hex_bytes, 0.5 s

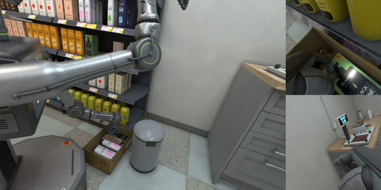R 110 -143 762, 13 52 84, 99 -8 -11, 114, tips 18 -13 147, 25 124 148, 5 125 149, -15 125 145, -33 123 122. L -129 942 967, 33 92 -23, 70 -40 -59, 0, tips 39 -93 112, 33 -140 140, 6 -48 76, -12 -45 70, -26 -45 65. Camera 1045, 6 44 90, 99 -13 0

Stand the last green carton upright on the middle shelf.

8017FF80180080080000080080080080080080080080080080080080080080080080E87F7147CB8197FEFFF80080080080D85A814800800800800800800800800800
